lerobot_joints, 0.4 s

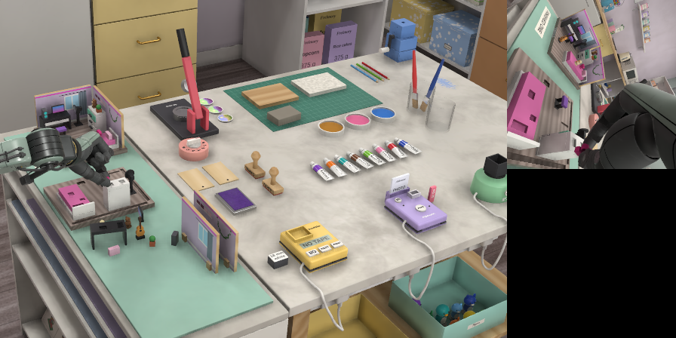R joints 0 -14 112 45 -61 -96, 500 132 887, 57 4 -82, 20 96 18, 0, tips 19 45 149, 22 68 151, 8 53 83, -13 49 74. Torso joints 741. Camera 251 -1519 1951, 30 79 -53, 95 -32 5
{"j1.pos": 0.1, "j2.pos": -14.1, "j3.pos": 112.4, "j4.pos": 44.6, "j5.pos": -60.8, "j6.pos": -96.3, "grip.pos": 0, "thumb_x.pos": 19.4, "thumb_y.pos": 45.4, "thumb_z.pos": 149.1, "index_x.pos": 21.9, "index_y.pos": 68.2, "index_z.pos": 150.5, "middle_x.pos": 8.0, "middle_y.pos": 52.9, "middle_z.pos": 83.2, "ring_x.pos": -13.4, "ring_y.pos": 49.4, "ring_z.pos": 73.8, "t1.pos": 741.1}

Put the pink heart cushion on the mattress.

{"j1.pos": 3.7, "j2.pos": -13.5, "j3.pos": 105.3, "j4.pos": 58.0, "j5.pos": -74.7, "j6.pos": -118.3, "grip.pos": 0, "thumb_x.pos": 19.7, "thumb_y.pos": 49.7, "thumb_z.pos": 148.0, "index_x.pos": 22.5, "index_y.pos": 64.0, "index_z.pos": 149.3, "middle_x.pos": 8.0, "middle_y.pos": 52.8, "middle_z.pos": 83.5, "ring_x.pos": -13.4, "ring_y.pos": 49.4, "ring_z.pos": 73.7, "t1.pos": 741.1}
